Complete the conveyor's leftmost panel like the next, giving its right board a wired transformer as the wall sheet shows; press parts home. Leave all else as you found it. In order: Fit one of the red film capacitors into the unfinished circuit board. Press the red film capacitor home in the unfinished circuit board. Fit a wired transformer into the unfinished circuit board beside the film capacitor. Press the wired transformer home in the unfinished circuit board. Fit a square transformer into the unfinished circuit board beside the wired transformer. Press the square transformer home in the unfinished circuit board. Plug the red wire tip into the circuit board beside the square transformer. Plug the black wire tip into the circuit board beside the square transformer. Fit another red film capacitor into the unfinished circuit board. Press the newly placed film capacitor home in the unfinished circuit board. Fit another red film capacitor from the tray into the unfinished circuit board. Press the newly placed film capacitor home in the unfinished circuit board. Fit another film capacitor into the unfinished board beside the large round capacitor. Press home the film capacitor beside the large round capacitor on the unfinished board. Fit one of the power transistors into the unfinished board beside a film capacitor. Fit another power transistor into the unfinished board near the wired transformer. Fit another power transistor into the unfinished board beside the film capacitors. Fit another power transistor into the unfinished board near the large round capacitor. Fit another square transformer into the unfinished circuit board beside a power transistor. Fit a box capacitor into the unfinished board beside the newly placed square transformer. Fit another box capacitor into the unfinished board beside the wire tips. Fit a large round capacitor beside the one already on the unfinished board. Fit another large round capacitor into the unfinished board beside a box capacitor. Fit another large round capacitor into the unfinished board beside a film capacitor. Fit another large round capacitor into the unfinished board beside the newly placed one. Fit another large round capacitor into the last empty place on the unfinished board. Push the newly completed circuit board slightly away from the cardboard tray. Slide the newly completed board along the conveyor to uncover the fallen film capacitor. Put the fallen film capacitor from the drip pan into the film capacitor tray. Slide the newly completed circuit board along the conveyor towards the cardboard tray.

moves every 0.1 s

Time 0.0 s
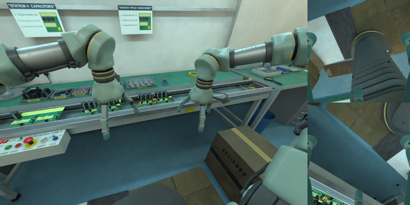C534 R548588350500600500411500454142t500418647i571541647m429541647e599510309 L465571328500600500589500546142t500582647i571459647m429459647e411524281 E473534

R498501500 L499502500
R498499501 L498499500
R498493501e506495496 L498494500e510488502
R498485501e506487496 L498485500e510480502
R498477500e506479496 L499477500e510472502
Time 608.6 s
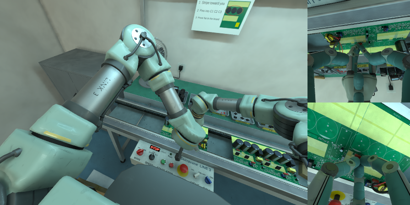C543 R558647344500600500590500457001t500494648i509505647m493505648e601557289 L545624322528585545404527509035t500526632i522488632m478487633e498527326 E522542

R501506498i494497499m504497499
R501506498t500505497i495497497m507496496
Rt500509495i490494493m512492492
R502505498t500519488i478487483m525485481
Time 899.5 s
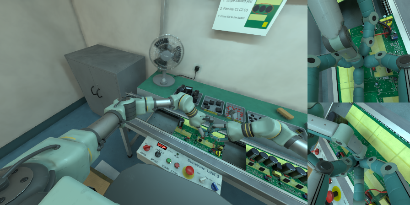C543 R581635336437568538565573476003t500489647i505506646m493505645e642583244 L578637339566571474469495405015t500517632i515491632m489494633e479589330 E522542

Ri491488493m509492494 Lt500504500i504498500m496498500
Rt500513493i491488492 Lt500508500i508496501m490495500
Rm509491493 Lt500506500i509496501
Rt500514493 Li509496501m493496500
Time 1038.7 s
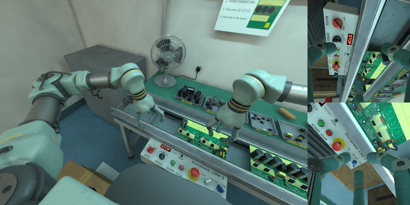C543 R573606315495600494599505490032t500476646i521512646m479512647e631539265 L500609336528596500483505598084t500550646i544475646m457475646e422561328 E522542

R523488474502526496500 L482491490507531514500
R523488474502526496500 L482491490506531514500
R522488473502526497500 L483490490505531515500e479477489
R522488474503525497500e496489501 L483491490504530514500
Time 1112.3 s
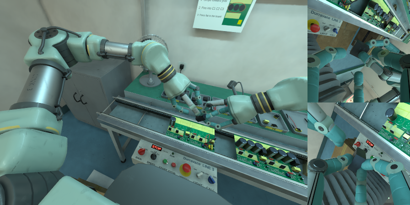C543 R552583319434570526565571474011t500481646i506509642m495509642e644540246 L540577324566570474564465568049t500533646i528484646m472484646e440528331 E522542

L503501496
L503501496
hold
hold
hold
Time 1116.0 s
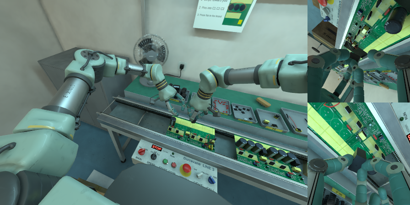C543 R556617347496600501400496500011t500482646i506510641m495510642e597527287 L536613354556573461458566562035t500526646i523487646m478488647e455545337 E522542

L501501498
R502502498
R501502498
hold
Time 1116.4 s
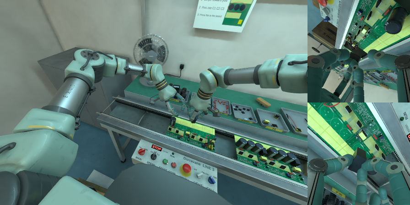C543 R556617347496600501400496499011t500482646i506510641m495510642e597527287 L536613354556573461458566562035t500526646i523487646m478488647e455545337 E522542

hold
hold
R503506502499512497500e466516517 L503508502495495503500
R504512506498524494500e458522521 L504515506491490506500
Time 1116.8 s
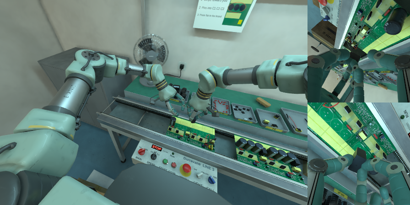C543 R556618348497600501400497507011t500482646i506510641m495510642e597528287 L536615355556573461454567559035t500526646i523487646m478488647e455545337 E522542

R504521508497530492500e454533524 L505520509487487508500
R503527507498527493500e455538524 L505520510487487508500
R502537503499517495500e462544520 L505520508487487508500
R503543499 L505520507488488508500
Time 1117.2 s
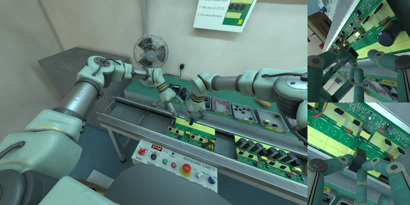C543 R557629350505600498407506536011t500482646i506510641m495510642e592539291 L538622358556572458439570538035t500526646i523487646m478488647e462551337 E522542

R503539497500502499500 L505516505490490507500
R503529497 L504512504493492506500
R502516497 L502507501
R502507497 L501503499499498502500
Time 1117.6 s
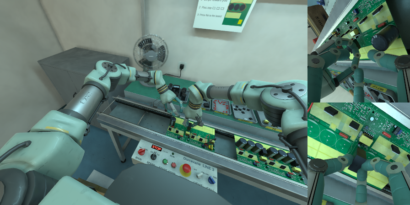C543 R556638350505600497407506537011t500482646i506510641m495510642e591547293 L539626361555571457432568526035t500526646i523487646m478488647e466555337 E522542

hold
hold
L501501497500500500500
hold
hold
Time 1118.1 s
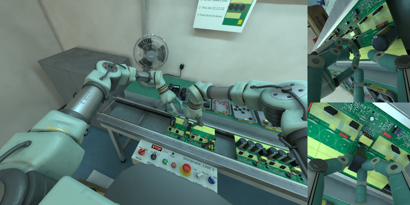C543 R557638351505600498407506537011t500482646i506510641m495510642e591548293 L539626361555571457432568526035t500526646i523487646m478488647e467555338 E522542

hold
R502501497 L500500497
hold
hold
L500501497
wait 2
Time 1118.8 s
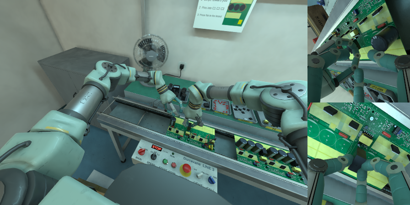C543 R556638351505600498407506537011t500482646i506510641m495510642e591548293 L538626361555571457432569526035t500526646i523487646m478488647e466555338 E522542

R504504497
R505508498501500501500
R505511498
R505511498501501501500
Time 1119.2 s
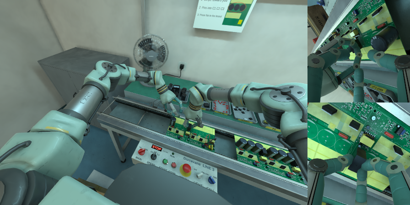C543 R557641351504600498407504537011t500482646i506510641m495510642e592549293 L538626361555571457432569526035t500526646i523487646m478488647e466555338 E522542

R504508497
R503506497
R503506496i479481480
hold
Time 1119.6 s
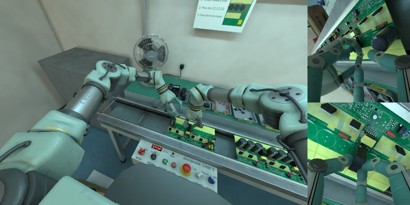C543 R557642351504600499408504538011t500482645i505510641m495510642e592550293 L538626361555571457432569526035t500526646i523487646m478488647e466555338 E522542

hold
hold
hold
R502505496
hold
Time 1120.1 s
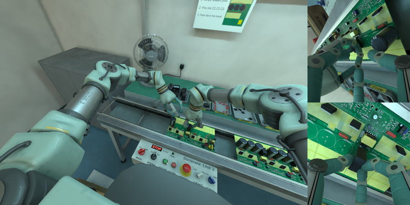C543 R558642351504600499408504538011t500482645i505510641m495510642e592551293 L538626361555571457432569526035t500526646i523487646m478488647e467555338 E522542

hold
hold
hold
R502505495
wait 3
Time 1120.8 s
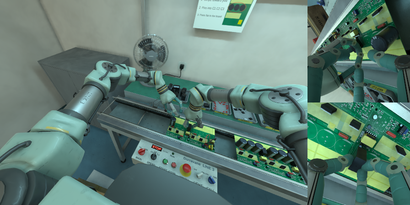C543 R558642351504600499408504538011t500482645i505510641m495510642e592550293 L538626361555571457432569526035t500526646i523487646m478488647e467555338 E522542

R502506496
hold
hold
hold
R502502495
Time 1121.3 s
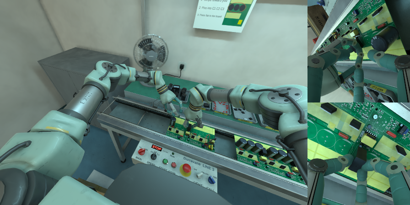C543 R558642352504600499408504538011t500482645i505510641m495510642e592551293 L538626361555571457432569526035t500526646i523487646m478488647e467555338 E522542

R502499495
R502498496
hold
hold
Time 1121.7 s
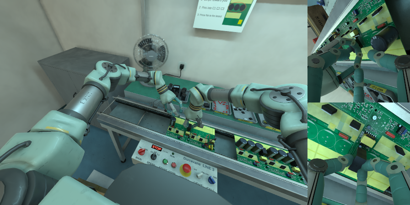C543 R557641351504600498408504538011t500482645i505510641m495510642e592550293 L538626361555571457432569526035t500526646i523487646m478488647e466555337 E522542

hold
R503500497
R503499497501500499500
R503499497505500498500
R502500497508501497500
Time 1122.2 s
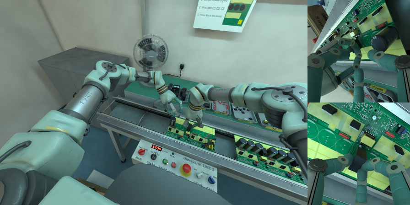C543 R557640351504600500408504538011t500482645i505510641m495510642e593549292 L538626361555571457432569526035t500526646i523487646m478488647e466555337 E522542

R503501497507501497500
hold
hold
R502501497
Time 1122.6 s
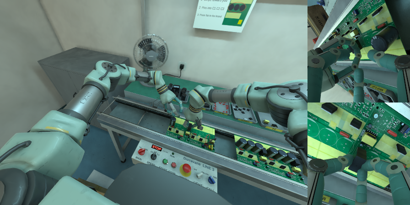C543 R558640351507600507408504539011t500482645i505510641m495510642e594547292 L538626361555571457432569526035t500526646i523487646m478488647e466555338 E522542

hold
R502501497
hold
R502505498499500500500
R502508497
